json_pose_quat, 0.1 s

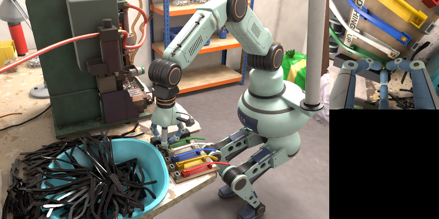R 544 215 26, 0 0 -100, 100 -1 0, 12, tips 0 -14 133, 12 7 133, -12 7 132. Base. Camera 848 926 593, -34 -80 -49, -92 40 -3
{"arm": {"position": [0.544, 0.215, 0.026], "rotation": [0.001, 0.711, 0.703, 0.000], "gripper": 0.012, "thumb": [0.000, -0.014, 0.133], "index": [0.012, 0.007, 0.133], "middle": [-0.012, 0.007, 0.132]}, "base": [0.000, 0.000, 0.000]}

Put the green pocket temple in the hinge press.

{"arm": {"gripper": 0.015, "thumb": [0.000, -0.015, 0.133], "index": [0.013, 0.007, 0.133], "middle": [-0.014, 0.007, 0.132]}}
